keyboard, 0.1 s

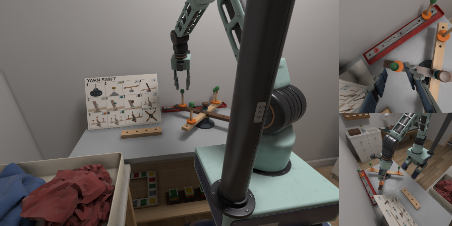R 66 279 927, 7 94 34, 98 0 -21, 46. Base. Camera 487, -1 44 90, 100 3 0

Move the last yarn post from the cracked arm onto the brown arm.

> d12 r7 w6 q1
